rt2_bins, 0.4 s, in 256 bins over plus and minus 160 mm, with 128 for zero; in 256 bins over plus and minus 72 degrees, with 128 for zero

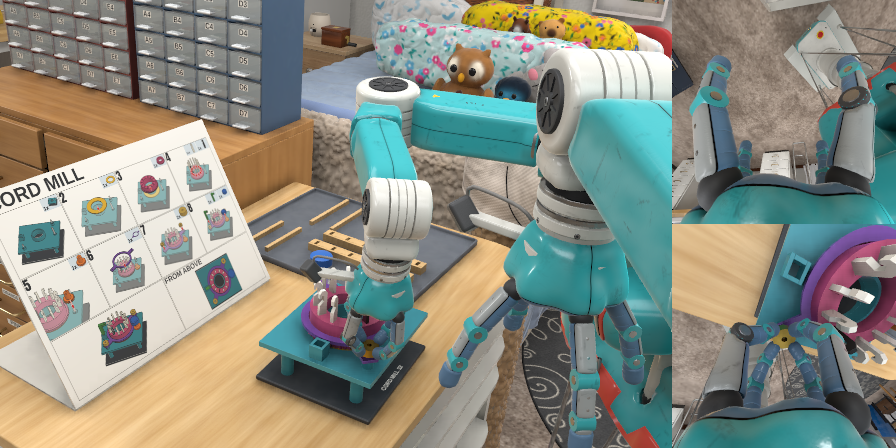R 379 -166 837, 5 -17 -98, -81 -58 6, 19, tips 0 -16 123, 16 0 123, 0 16 122, -16 0 122. L 303 160 1045, 0 0 -100, 0 -100 0, 126, tips 0 73 123, 73 0 123, 0 -73 123, -73 0 123. Base. Camera 520 581 1380, -10 -89 -44, -99 9 5

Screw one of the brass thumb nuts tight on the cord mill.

0 129 128 128 136 116 43 247 128 128 128 130 128 129 128 128 128 128 128 128 128 128 128 128 128 128 0 128 128 128 128 128 128 128 128 128 128 128 128 128 128 128
